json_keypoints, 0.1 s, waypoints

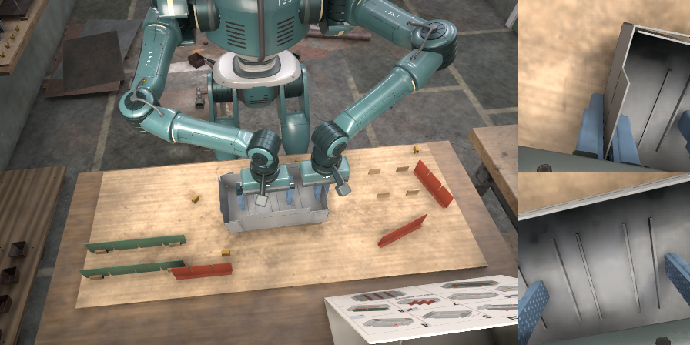R 479 -23 47, 1 0 -100, 5 -100 0, 110. L 473 119 53, 1 1 -100, 4 -100 -1, 4. Base. Camera 979 -66 833, -60 3 -80, 9 100 -2
{"right": {"points": [477.2, -23.6, 166.9, 475.8, 41.4, 46.9, 482.1, -88.2, 46.9]}, "left": {"points": [472.4, 117.1, 173.0, 473.6, 106.9, 52.8, 472.7, 130.6, 53.2]}, "base": [0.0, 0.0, 0.000]}

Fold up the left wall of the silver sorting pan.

{"right": {"points": [475.6, -23.8, 148.5, 473.4, 39.1, 27.4, 478.6, -90.8, 29.6]}, "left": {"points": [473.4, 116.4, 169.2, 474.0, 104.2, 49.1, 473.0, 130.7, 49.3]}, "base": [0.1, -0.1, 0.000]}
